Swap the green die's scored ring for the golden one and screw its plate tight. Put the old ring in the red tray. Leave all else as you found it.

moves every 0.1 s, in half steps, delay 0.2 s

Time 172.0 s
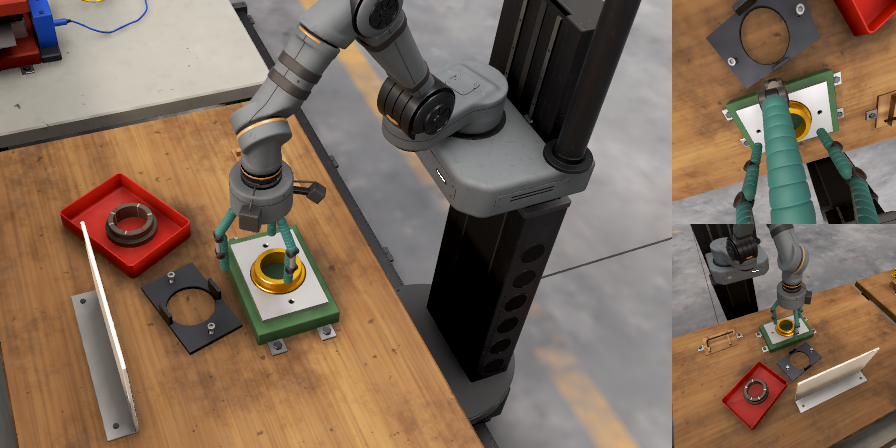C547 R481778480500600500429500570120e517668507

R407508450499518503500
R428520462499514503500
R453532475
R477542488
R494546496497500503500
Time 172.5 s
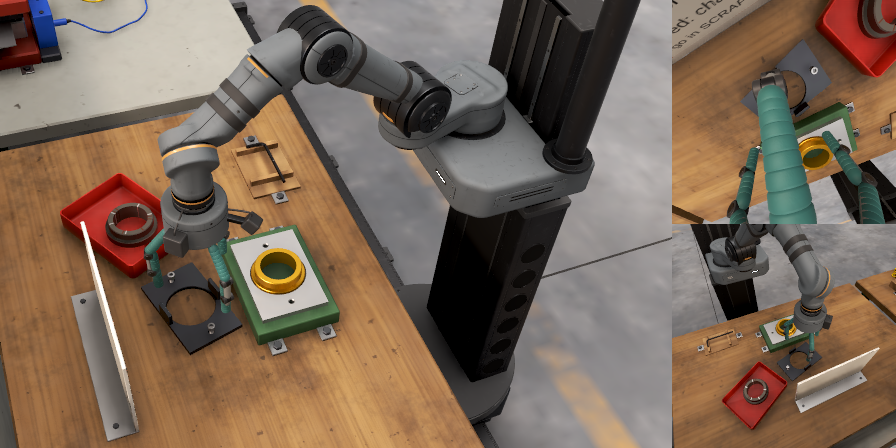C547 R461781469501600501439500579128e504681500

R500538500
R500524500
R500510500
R500502500500500500500
hold
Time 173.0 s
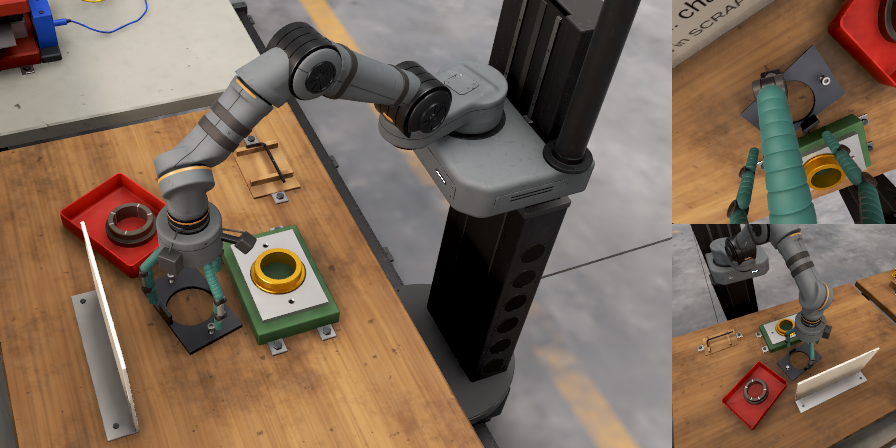C547 R460791468500600500439500579128e500686498

hold
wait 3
R500510500
R500522500
R500534500
R499538498
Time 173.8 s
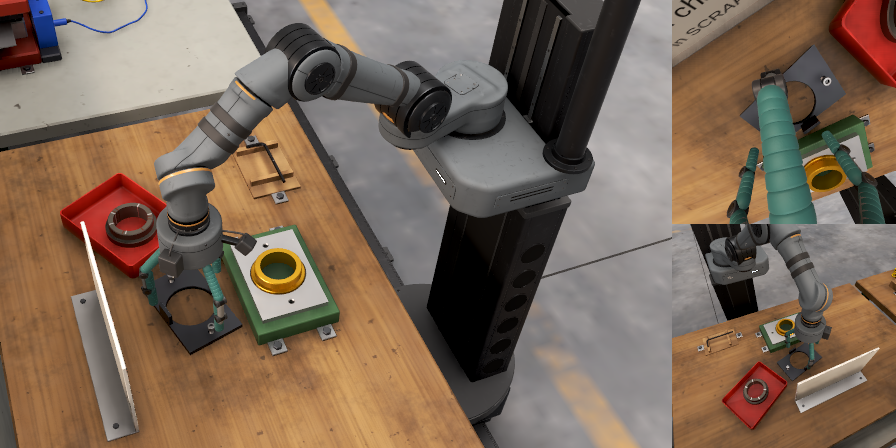C547 R460792468500600500439500579128e500687498

R500538500
R500532500
R500522500
R500512500
hold
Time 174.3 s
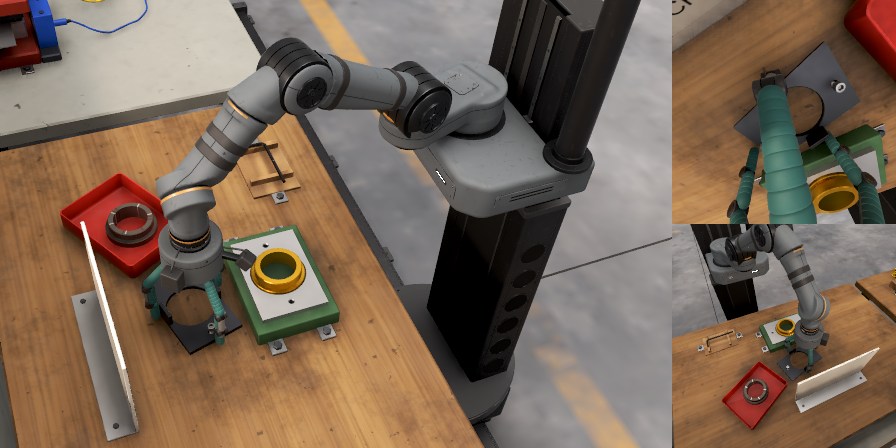C547 R460801468500600500439500579128e498692496

hold
hold
R500500500500502500472
hold
R500500500500500500500
hold
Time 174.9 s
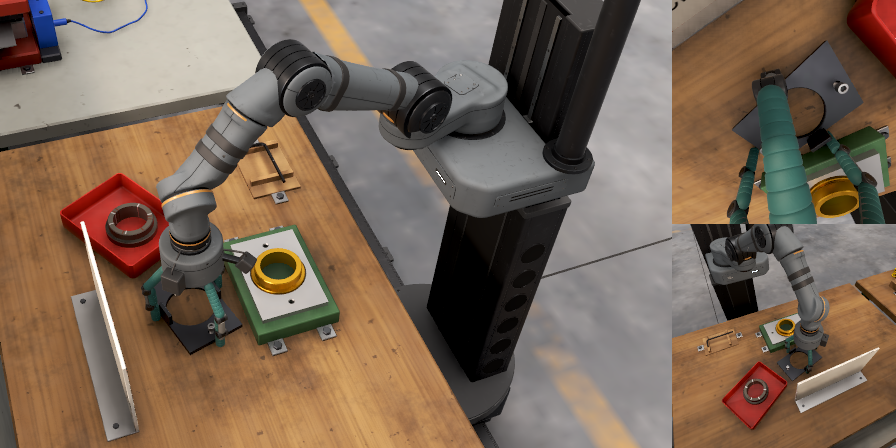C547 R460802468500600500440500580127e497693495

hold
hold
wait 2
R500498500
R500494500
R500486500
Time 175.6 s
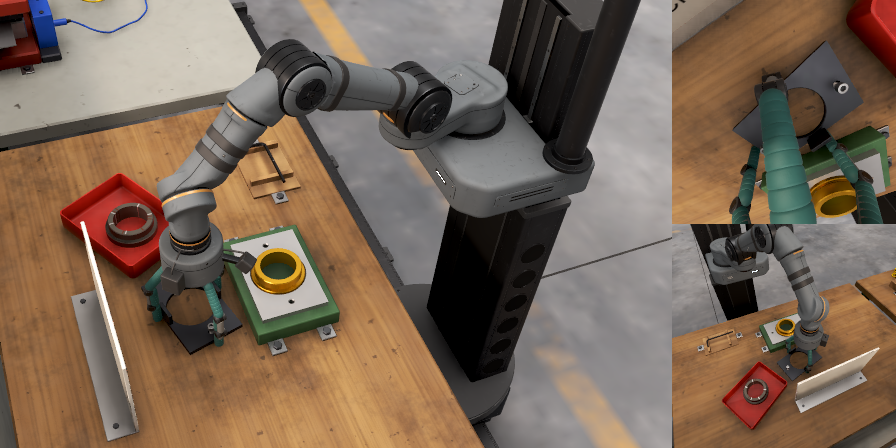C547 R460802468500600500440500580122e497692495

R500476500
R497462499
R500452500
R500438500
R500432500
